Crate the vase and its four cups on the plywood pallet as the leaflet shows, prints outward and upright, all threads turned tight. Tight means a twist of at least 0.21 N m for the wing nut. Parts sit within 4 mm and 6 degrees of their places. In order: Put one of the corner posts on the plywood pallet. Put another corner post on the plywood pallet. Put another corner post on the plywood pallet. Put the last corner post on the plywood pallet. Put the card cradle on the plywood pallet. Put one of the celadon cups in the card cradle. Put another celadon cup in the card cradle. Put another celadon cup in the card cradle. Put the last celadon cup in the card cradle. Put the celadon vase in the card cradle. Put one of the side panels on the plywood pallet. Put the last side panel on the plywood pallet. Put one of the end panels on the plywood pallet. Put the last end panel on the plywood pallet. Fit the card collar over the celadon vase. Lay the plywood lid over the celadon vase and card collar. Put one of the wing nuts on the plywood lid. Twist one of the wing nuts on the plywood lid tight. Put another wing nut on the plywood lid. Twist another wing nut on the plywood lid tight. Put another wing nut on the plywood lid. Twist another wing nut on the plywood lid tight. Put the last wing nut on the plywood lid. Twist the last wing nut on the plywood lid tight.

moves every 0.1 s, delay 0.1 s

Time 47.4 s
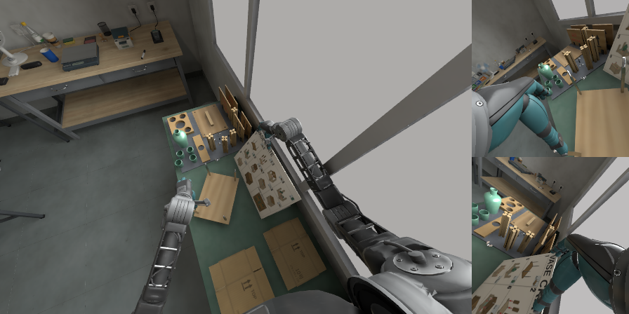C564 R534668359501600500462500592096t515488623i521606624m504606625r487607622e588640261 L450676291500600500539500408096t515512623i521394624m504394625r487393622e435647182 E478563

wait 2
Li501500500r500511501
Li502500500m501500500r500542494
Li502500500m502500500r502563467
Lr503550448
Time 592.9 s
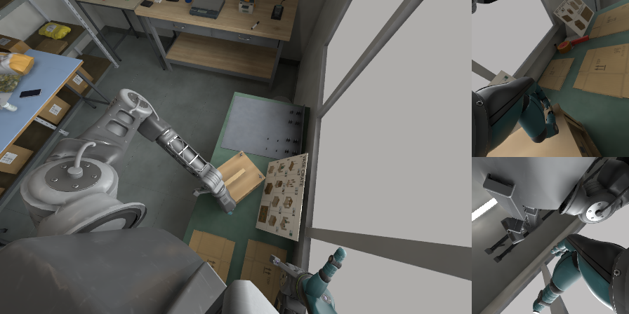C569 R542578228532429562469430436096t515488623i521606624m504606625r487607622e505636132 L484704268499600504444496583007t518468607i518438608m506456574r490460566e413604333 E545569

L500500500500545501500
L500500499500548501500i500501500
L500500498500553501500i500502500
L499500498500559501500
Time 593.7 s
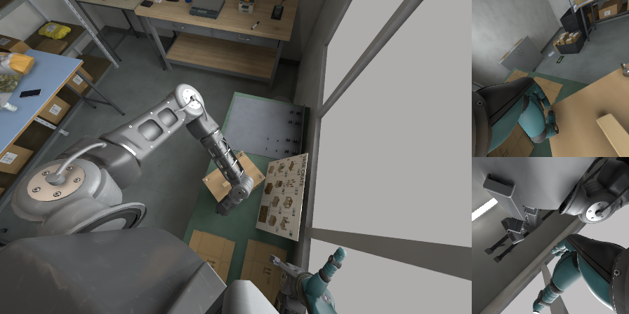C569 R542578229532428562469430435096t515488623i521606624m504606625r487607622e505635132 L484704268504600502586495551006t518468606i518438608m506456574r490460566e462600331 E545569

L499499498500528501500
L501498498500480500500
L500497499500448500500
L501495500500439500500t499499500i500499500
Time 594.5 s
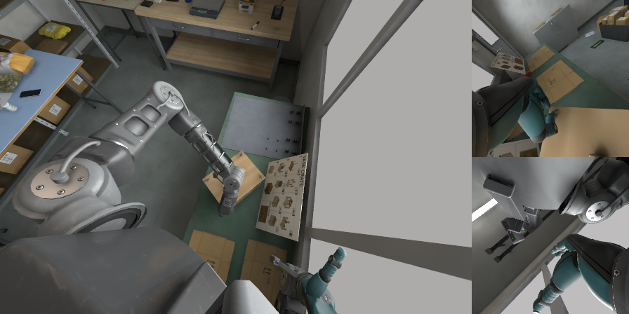C569 R542578228532429562469430436096t515488623i521606624m504606625r487607622e505635131 L484701268501600505518495598005t517467606i518438608m506456574r490460566e440601336 E545569

L500497501499447499500e440507493
L499499500499452499500
L500499500499455499500
L500499500500456499500
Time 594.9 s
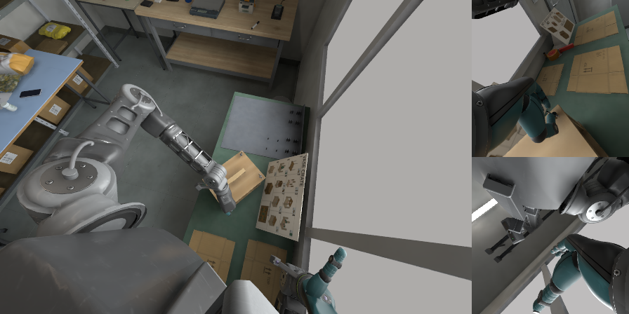C569 R542578228532429562469430436096t515488623i521606624m504606625r487607622e505635131 L484700269498600504448496585006t518468606i518438608m506456574r490460566e417602335 E545569

L499500500500457500500
L499500500500458500500
L500500501500457499500
L500500501501454499500
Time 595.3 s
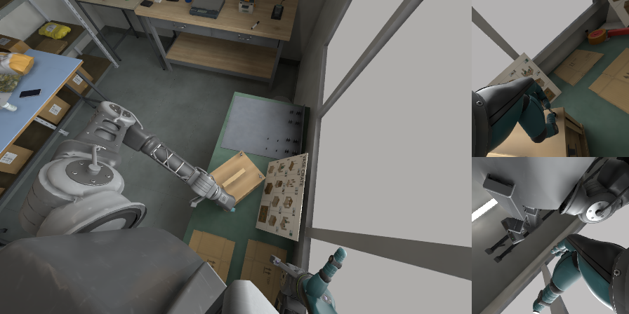C569 R542578229532429562469430436096t515488623i521606624m504606625r487607622e505635131 L484700269496600501406496534006t518468606i518438608m506456574r490460566e395610321 E545569

L500500500501451499500
L501501500501446499500
L500502501501443499500e490534452
L500506501501459499500
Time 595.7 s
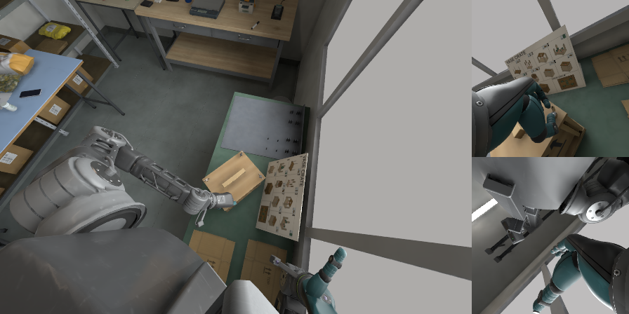C569 R542578228532429562469430436096t515488623i521606624m504606625r487607622e505636132 L484701269496600498408496462006t518468606i518438608m506456574r490460566e387622304 E545569

L501510501501484499500
L501509501501518500500
L501505500501544500500
L501500501501553500500e513470545
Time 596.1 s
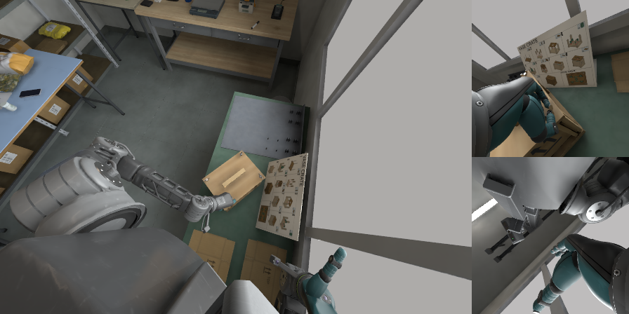C569 R542578229532429562469430436096t515488623i521606624m504606625r487607622e505635132 L484704269497600500403497476006t518468606i518438608m506456574r490460566e388621306 E545569

L500499500500551500500i500501500
L501499499500547500500
L500499499499543500500
L501499498499540500500
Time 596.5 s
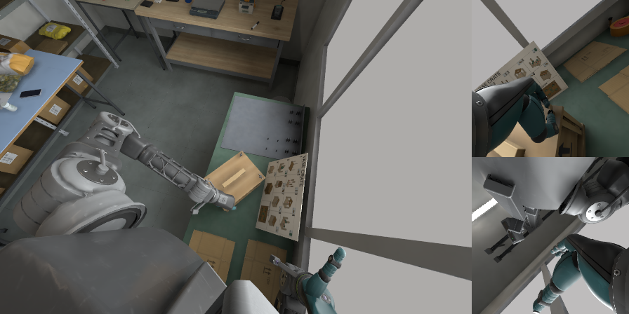C569 R542579228532429562469430436096t515488623i521606624m504606625r487607622e505636131 L484704269497600503409496542007t518468606i518438608m506456574r490460566e398611322 E545569

L501500498499538500500
L501500498500539500500t499499501e552477532
L500500498500540500500i500501500
L500500500500541501500
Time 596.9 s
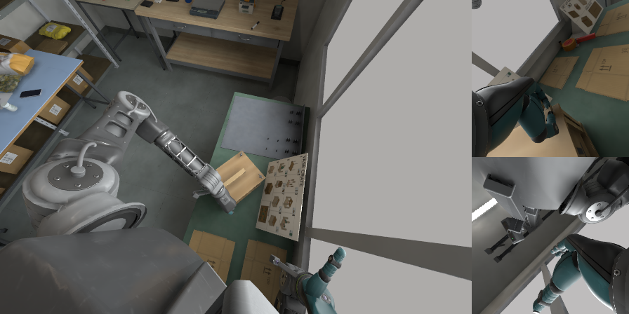C569 R542579228532429562469430436096t515488623i521606624m504606625r487607622e505635132 L484704268499600504439496579007t518468607i518438608m506456574r490460566e411605331 E545569

L500500500500543501500e559481514
L500500499500545501500t499499499e546494504
L499500498500548501500t499499499i500502499e536505497
L499500497500554501500
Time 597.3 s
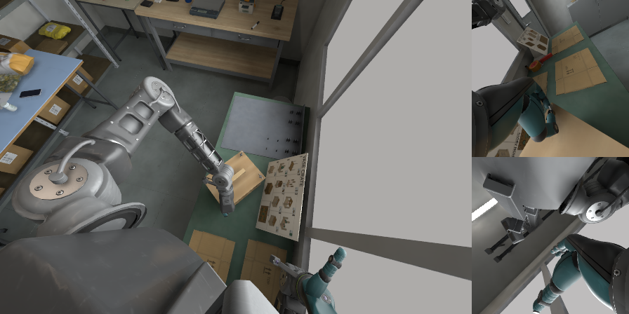C569 R542578228532429562469430436096t515488623i521606624m504606625r487607622e505635132 L484704269501600504504496600005t518467607i518438608m506456574r490460566e437599337 E545569

L499500497500560501500
L499500498500563501500e560502485
L499500498501564501500
L499500498501564501500e553504477
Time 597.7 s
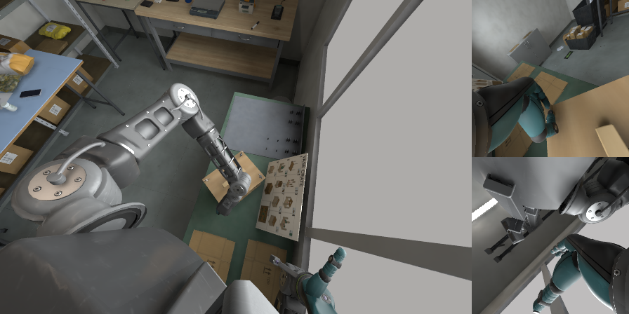C569 R542578229532428562469430435096t515488623i521606624m504606625r487607622e505635132 L484704268504600502578496562005t518468607i518439608m506456574r490460566e458600332 E545569

L499500499501558501500i500500499e540507478
L499500498501537501500
hold
Lt498500499
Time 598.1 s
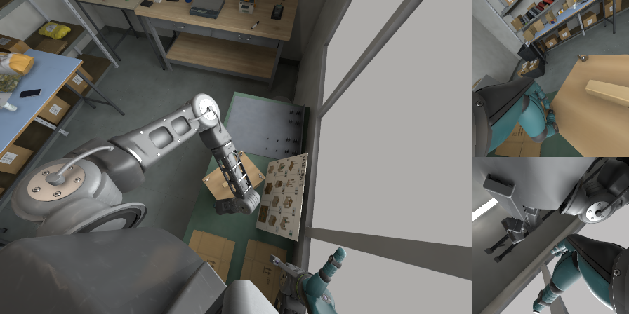C569 R542578229532428562469430436096t515488623i521606624m504606625r487607622e505636132 L484704268504600501599496513005t518467606i518439607m506456574r490460566e469601327 E545569

Li500500501
L500499498500495500500t498500500
L500499498500473500500
L501498498500451499500
